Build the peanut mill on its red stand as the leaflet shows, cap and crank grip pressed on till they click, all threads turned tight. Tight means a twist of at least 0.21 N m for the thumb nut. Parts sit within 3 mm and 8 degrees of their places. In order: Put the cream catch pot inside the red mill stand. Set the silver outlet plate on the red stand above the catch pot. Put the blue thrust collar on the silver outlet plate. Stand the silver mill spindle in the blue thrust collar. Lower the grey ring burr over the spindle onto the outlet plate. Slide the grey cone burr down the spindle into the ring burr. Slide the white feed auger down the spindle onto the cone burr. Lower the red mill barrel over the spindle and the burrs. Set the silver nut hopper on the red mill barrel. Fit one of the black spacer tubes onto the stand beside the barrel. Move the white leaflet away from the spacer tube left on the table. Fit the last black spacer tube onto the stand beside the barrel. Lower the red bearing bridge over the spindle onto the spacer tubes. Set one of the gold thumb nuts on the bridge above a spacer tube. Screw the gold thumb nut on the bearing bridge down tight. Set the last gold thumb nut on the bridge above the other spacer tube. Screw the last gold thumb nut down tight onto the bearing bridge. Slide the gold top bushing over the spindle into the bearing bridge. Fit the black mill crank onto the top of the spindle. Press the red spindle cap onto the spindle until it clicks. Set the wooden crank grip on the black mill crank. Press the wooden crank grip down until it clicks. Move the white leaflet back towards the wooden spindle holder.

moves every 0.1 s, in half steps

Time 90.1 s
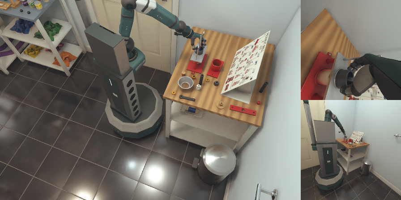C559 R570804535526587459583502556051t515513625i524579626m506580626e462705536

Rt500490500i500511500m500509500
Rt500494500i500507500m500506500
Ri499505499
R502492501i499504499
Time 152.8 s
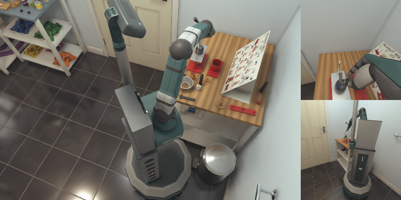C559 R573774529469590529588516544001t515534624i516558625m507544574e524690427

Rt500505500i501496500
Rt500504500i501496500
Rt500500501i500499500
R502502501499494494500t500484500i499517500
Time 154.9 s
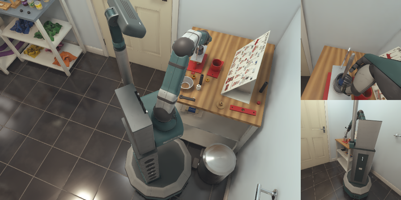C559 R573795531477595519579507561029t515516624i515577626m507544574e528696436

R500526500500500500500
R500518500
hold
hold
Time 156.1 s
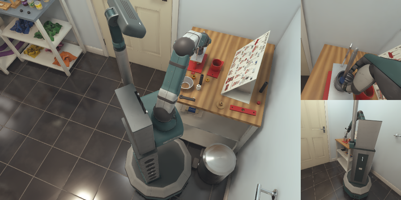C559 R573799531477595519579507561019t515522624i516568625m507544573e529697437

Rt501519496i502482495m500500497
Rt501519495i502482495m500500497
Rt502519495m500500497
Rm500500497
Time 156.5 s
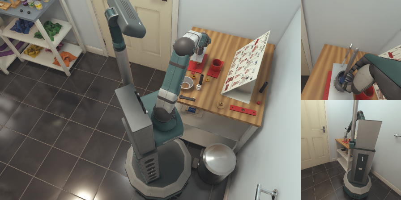C559 R573799531477595519579507561018t515523624i515568625m507544569e529697437

Rm500500497
hold
Rm500500497
hold
Rm500500497
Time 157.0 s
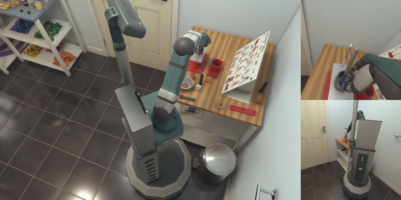C559 R573799531477595519579507561018t515524624i515568625m507544565e529697437

hold
hold
R502490497t501518496m500501499
R505478496
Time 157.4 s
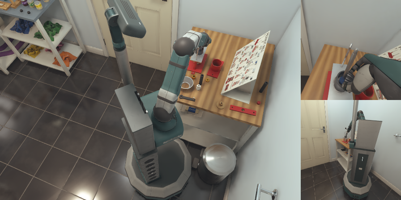C559 R573798531477595519579507561018t515524624i515568625m507545563e529697437

R507464493500502500500
R509458491
R508454489500502500500
R508458489500502500500
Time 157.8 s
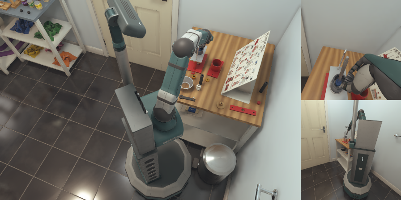C559 R575789529477595520580507560018t515523624i515568625m507545563e528694433

hold
R504496498
R502508501
R500506500
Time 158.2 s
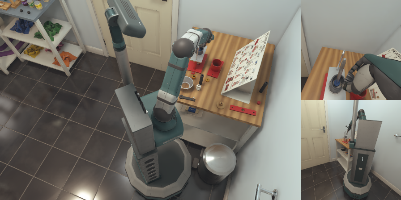C559 R575789529477595520580507560018t515523624i515568625m507545563e527694432

hold
R501500498
hold
R500500500
R500500497
R503506490499494494500
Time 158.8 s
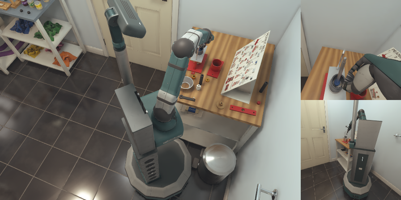C559 R575789528477595519580507560018t515523624i515568625m507545563e528694432

R506514477498488489500
R509522463497482483500
R512526455496478478500
R514530449496476475500
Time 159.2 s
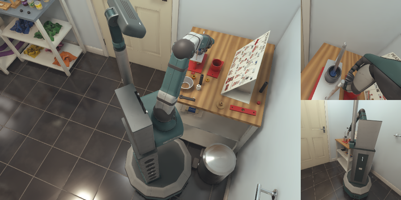C559 R578794521488598515571498570018t515523624i515568625m507545563e528692430

R514534446494476474500
R514534446492476473500
R514532446492476473500
R514532446491478471500
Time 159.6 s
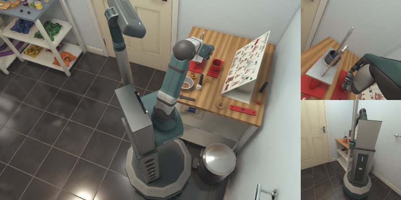C559 R581801509506599509557489581018t515523624i515568625m507545563e528691427

R514534446490478473500
R514534446490478473500
R514534446491480471500
R512536445489480470500
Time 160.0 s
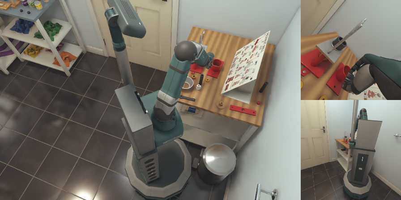C559 R584808498525597505542485590018t515523624i515568625m507545563e529691425

R514536446488480472500
R514536446486482471500
R514534446486482471500
R515534444486482471500
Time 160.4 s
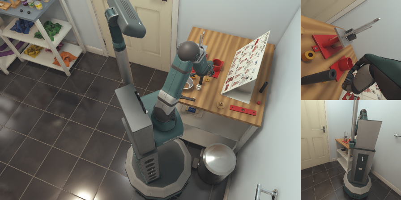C559 R587815487544590501526486596018t515523624i515568625m507545563e533692426

R515536444486484471500
R514536446485484470500
R514538446485484470500
R514538446485486470500
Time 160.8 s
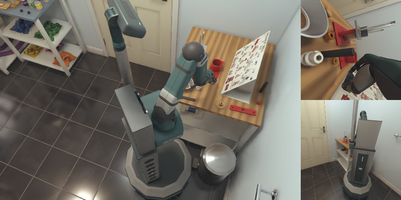C559 R591822476562579499512492599018t515523624i515568625m507545563e538696428

R514538449485488472500
R512534459488492479500
R508530471490494486500
R504522483494496491500
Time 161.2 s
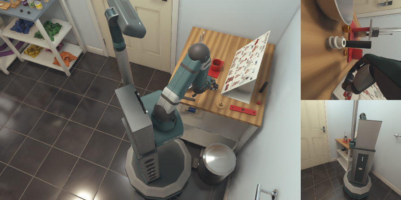C559 R593829469572569497505499600018t515524624i515568625m507545563e546702432

R502514494
R501508498
R500506500t500518495
R501504498
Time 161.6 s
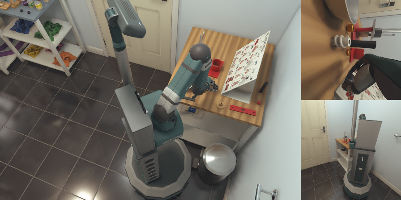C559 R593831469573569497505499600018t515524624i515568625m507545563e548704433

hold
hold
hold
R500514500
R498530499
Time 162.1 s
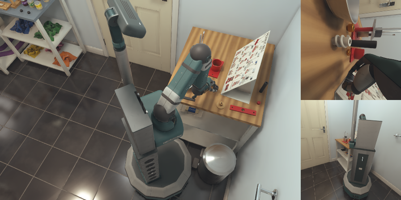C559 R593832469573569497505499600018t515524624i515568625m507545563e548705434

R500532500
R500522500
R498512499
hold
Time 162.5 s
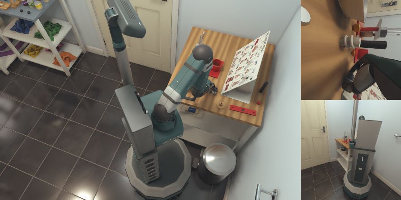C559 R593837469573569497505499600018t515524624i515568625m507545563e552710437

hold
hold
Rt501509498i502490498
Rt501500500i500499500
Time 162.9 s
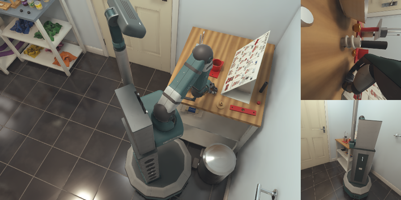C559 R593837469573569497505499600018t515524624i515568625m507545563e552710437

Rt500498500i500502500
Rt500496500i500504500
Rt499491500i500510500m500499503
Rt500492500i500510500m500499507
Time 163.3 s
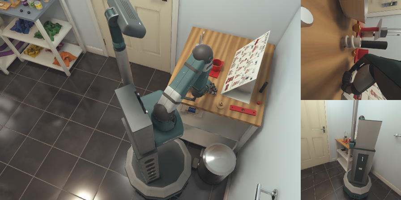C559 R593837469573569497505499600026t515519624i515574626m507545563e552710437

Rt500495500i500506500m500498507
Rm499500506
Rm499500505
hold
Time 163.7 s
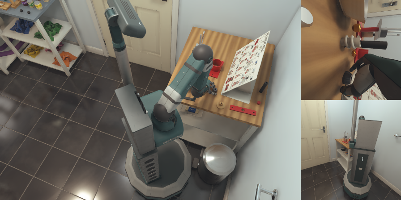C559 R593837469573569497505499600033t515514624i515580626m506543572e552710437

hold
hold
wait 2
R500480500
R500462500
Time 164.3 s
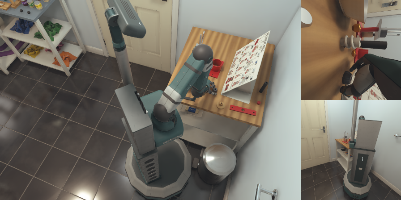C559 R593836469573569497505499600033t515514624i515580626m506543574e551709436

R500452500
R500456500
R500470500
R501482498
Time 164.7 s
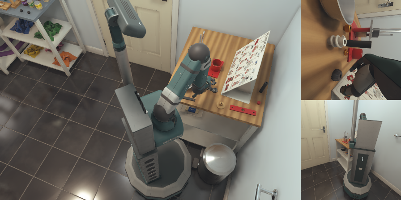C559 R593827469573569497505499600033t515514624i515580626m506543574e545701431

R503490500
R502492501
R500496500
hold
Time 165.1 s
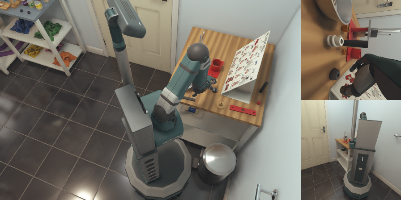C559 R593826469573569497505499600033t515514624i515580626m506543574e544700430

hold
R501500498506508509500
R503498500513516516500
R503498500517520522500
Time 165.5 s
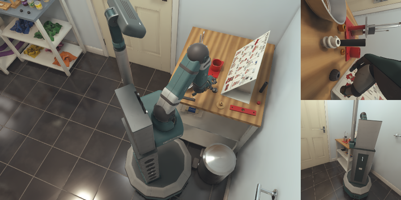C559 R593826469567574496512494599033t515514624i515580626m506543574e544700429

R503498500515522523500
R503498500517522524500
R503498500517524524500
R504500498517524524500
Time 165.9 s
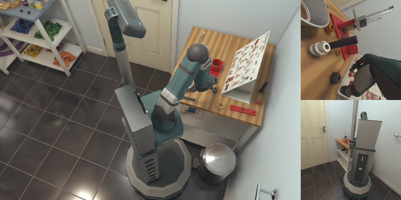C559 R593826468553585496530486594033t515514624i515580626m506543574e543698427

R504500498517526524500
R504498498518526523500
R506498499518526523500
R504500498518526523500
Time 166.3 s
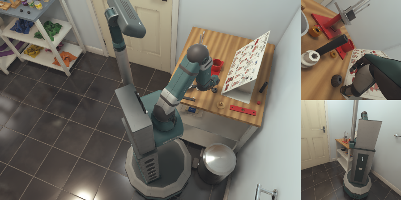C559 R593826468537593499549481585033t515514624i515580626m506543574e543697426

R504500498517526522500
R504500498517526522500
R504500498517526522500
R504500498517526522500
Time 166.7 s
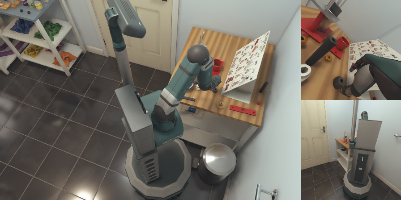C559 R594826468523597505567481572033t515514624i515580626m506543574e543697424

R502500497517526522500
R503500495517526522500
R503502495517528522500
R505502496518528520500
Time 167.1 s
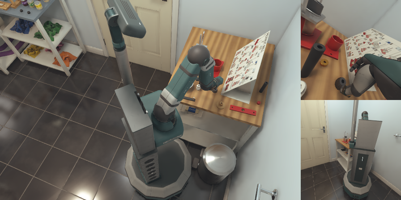C559 R594827468509599514582484555033t515514624i515580626m506543574e544696423

R503502495518528520500
R502500497516528519500
R502500497515528520500
R502502497515528520500
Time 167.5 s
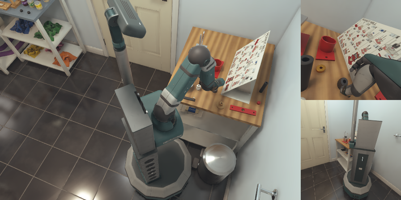C559 R594827468499597525593492536033t515514624i515580626m506543574e544696423

R503502495516528519500
R503502495514526518500
R502502497512522514500
R501506498507512507500
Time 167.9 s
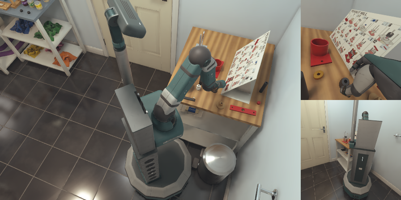C559 R594827468494593535598500519033t515514624i515580626m506543574e545697422

R500508497
R501508498
R500506500500500500500
hold
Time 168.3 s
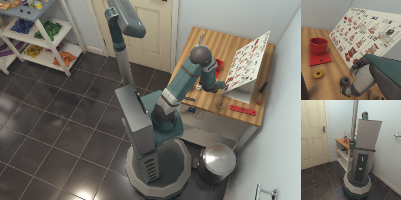C559 R594829468493593535598500519033t515514624i515580626m506543574e546698423

hold
hold
R501518498
R500534500
R502544501
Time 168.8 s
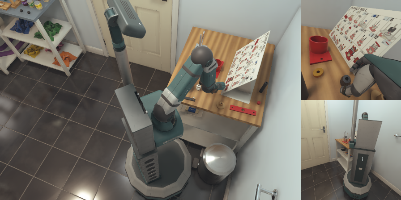C559 R594832467493593535598500519033t515514624i515580626m506543574e549700425

R502538501
R500524500
hold
Rt500505500i500495500
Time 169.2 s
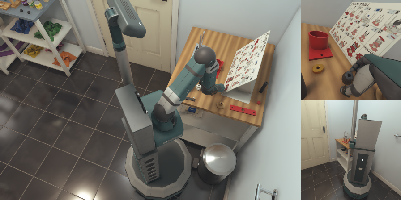C559 R594837468493593535598500519033t515514624i515580626m506543574e552704427

hold
R501502498i500495500
Rt500505500i500494500
Ri500494500
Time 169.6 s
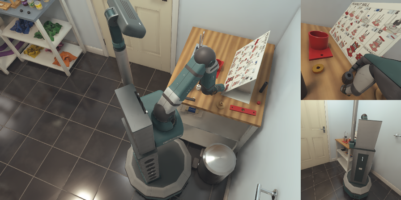C559 R594837468493593535598500519028t515517624i515575626m506543574e552704427

Rt500504500i500493500
Rt500504500i500493500
Rt500504500i500493499
Rt500504500i500497499
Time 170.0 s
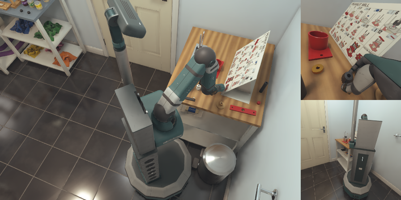C559 R594837468494593535598500519021t516521624i515570626m506543574e552704427

Rt500505500
Rt500506499i501492498
Rt500512497i502484496m500500497
R500502500t501517495i503479494
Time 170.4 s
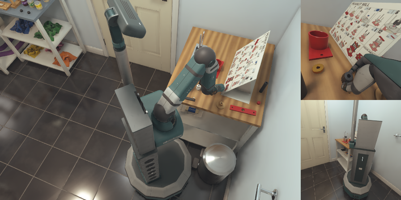C559 R594837468493593535598500519018t516522624i515567625m506543572e552704427

Rt501518496m500500497
Rt501518496m500500497
Ri502482495m500500497
Rm500500497
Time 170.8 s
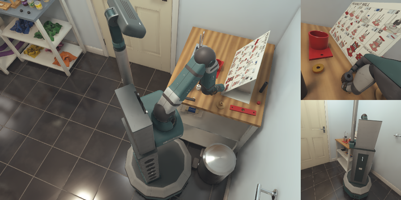C559 R594837468493593535598500519018t515522624i515567625m506543568e552704427

R500498500m500500497
R499478504
R497452510500498500500t501515497i502485496m501500497
R491428530500492500500t501514497i502486496
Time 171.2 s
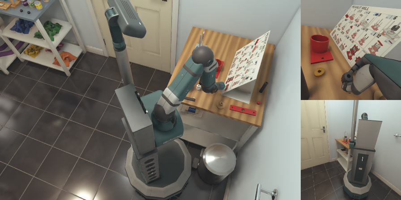C559 R594831469493593535598500520018t515522624i515567625m506544565e549701426

R484416550500488500500t501512498i501488497m500501498
R480412567500484500500t502514497i502486496m500501498
R478414573500484500500t501516497i502485496
R476414576500484500500t502518496i503483495m500501499
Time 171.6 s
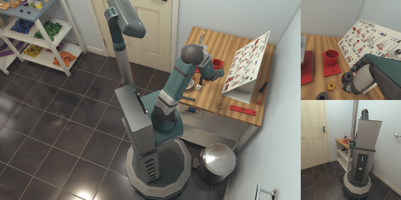C559 R590814482489593534595500530019t515522624i515567625m507545563e536692421

R474414578500484500500t502519496i503482495
R474414578500484500500
R474416578500486500500
R474416578502486501500
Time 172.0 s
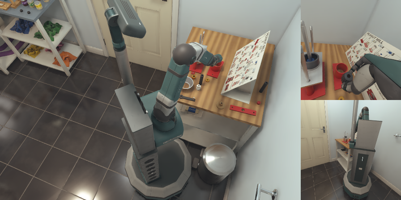C559 R585796498485593533591500540019t516523624i515567626m507545563e527687418

R473414576500486500500
R473414576500486500500
R474414578500486500500
R474416578502488501500
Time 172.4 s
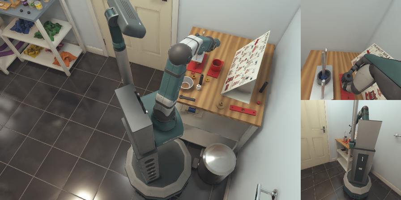C559 R580779513482594531587500549019t516523624i515567626m507545563e523686417

R473416576502488501500
R474418575502488501500
R477422570500490500500
R481436558500492500500
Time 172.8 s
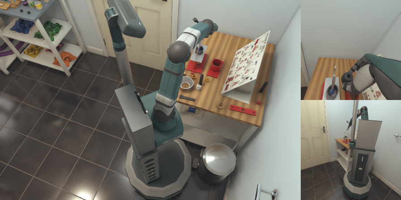C559 R576763527480593529583501556019t516523624i515567626m507545563e521687420

R484452543501494498500
R488476524
R494498508
R497508500500500500500
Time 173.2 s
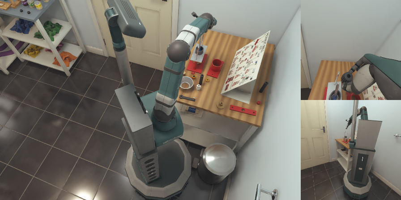C559 R574758532479593529582500558019t516523624i515567626m507545563e521688422

R499508502
hold
R500500500
hold
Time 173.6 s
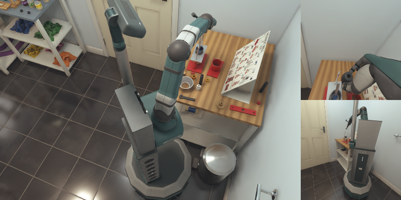C559 R574760532479593529582500558019t516523624i515567626m507545563e522688423

hold
R490502510500498500500
R482506522500496500500
R482518522500496500500
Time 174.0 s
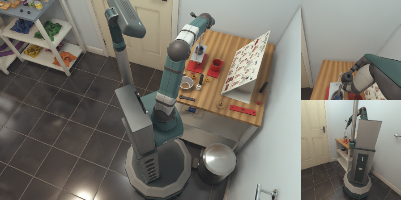C559 R572760534479593529581500559019t516523624i515567626m507545563e522688424

R488530514
R494538505500498500500
R497538500
R500530500
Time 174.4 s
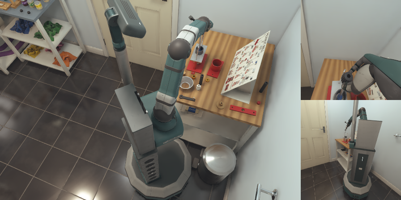C559 R571768536478593528580500560019t516523624i515567626m507545563e523690427

R500524500
R498520499
R498520499
R500518500
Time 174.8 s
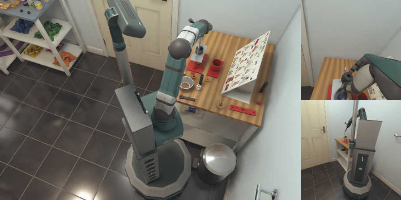C559 R571772536478593528580500560019t516523624i515567626m507545563e523690428

R501518498
hold
R500504500
hold
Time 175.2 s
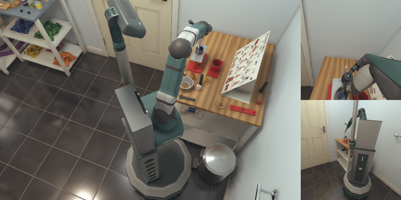C559 R571775536478593528580500560019t516523624i515567626m507545563e524691429

hold
R501522498
R502546494
R502566494500502500500
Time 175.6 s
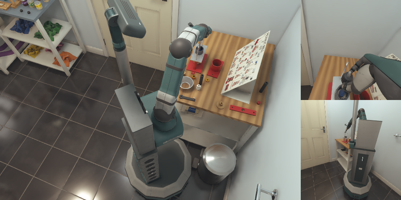C559 R571781535478593528580500560019t516523624i515567626m507545563e524692430

R505570493
R505570493
R503566495
R501552496
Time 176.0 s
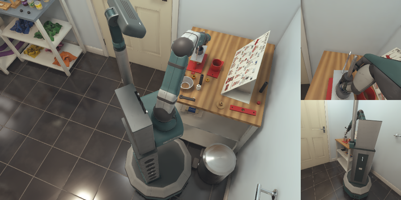C559 R572795534479593528580500559019t516523624i515567626m507545563e527695435

R501536496
R502516497
hold
hold
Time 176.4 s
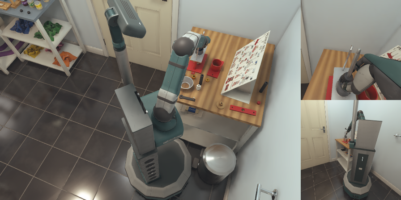C559 R572798534479593528580500559019t516523624i515567626m507545563e528697437

R500498500
Rt501514497i502486496
Rt500505499i500495499
Rt500499500i500501500
